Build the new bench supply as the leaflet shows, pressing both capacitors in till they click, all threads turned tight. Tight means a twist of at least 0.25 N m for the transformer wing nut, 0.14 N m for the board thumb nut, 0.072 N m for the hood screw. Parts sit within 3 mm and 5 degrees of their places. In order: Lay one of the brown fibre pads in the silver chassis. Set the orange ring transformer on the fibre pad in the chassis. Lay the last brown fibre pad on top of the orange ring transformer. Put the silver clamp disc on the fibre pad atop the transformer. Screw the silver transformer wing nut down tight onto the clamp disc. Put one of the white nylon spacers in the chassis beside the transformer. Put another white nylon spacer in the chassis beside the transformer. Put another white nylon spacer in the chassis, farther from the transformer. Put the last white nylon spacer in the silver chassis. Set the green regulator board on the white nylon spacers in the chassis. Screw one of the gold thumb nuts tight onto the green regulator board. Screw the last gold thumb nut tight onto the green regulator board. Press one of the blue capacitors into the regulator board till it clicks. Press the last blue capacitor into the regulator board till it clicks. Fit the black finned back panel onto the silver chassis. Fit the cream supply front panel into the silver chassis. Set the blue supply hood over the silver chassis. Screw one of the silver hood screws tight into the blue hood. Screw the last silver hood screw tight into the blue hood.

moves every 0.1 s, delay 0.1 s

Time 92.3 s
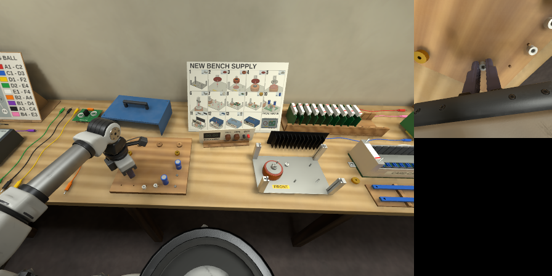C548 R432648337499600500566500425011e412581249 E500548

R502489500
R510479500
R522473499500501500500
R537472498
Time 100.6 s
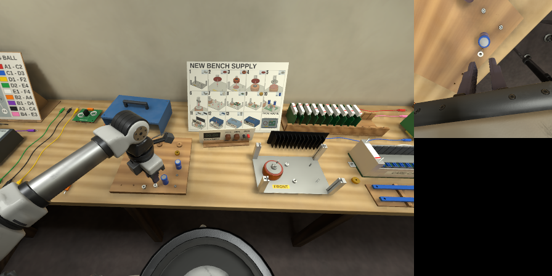C548 R456633324500600500576500435022e412575245 E500548

R484517499500498501500
R495511500e500510497
Re500506501
hold
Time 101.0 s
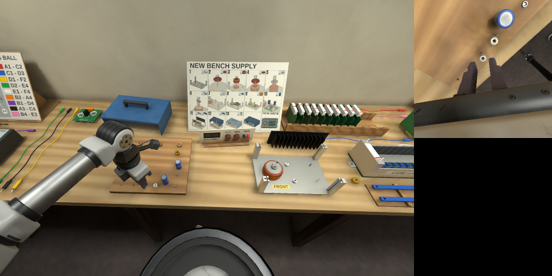C548 R448640324499600500578500437022e413579240 E500548

R500500500
hold
hold
R500506500
R500512500
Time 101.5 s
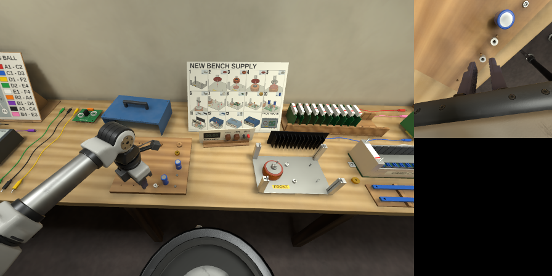C548 R448640324499600500578500437022e413579240 E500548

R500515500
R500514500
R500512500
R500509500
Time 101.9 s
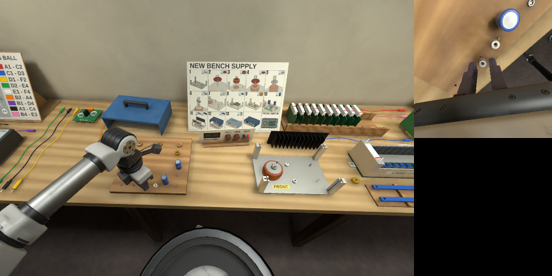C548 R448646324499600499578500437022e413581240 E500548

R500505500
hold
hold
R500500500500500500477
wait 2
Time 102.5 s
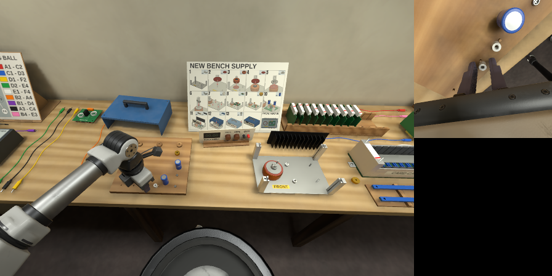C548 R448648324499600499578500437022e413583240 E500548

hold
hold
hold
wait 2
R500495500
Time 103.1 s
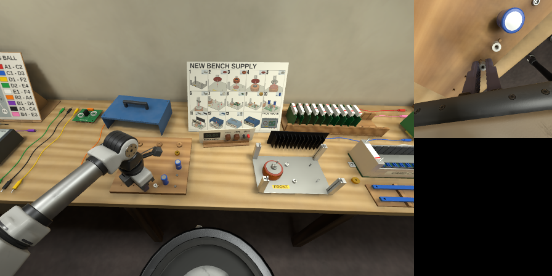C548 R448648324499600499578500437012e413583240 E500548

R501488500
R505476501
R511466502500501500500
R525461504500502500500
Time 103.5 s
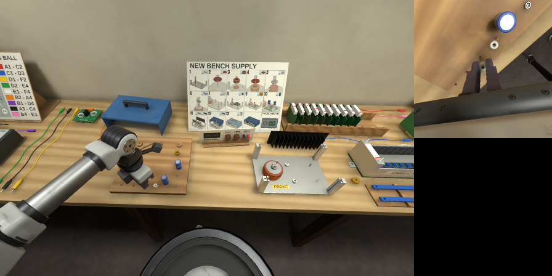C548 R449641324499600500578500437012e413580241 E500548

R538462505500502500500
R548469507500502499500
R552476508500502499500
R556483509500502500500e505492549
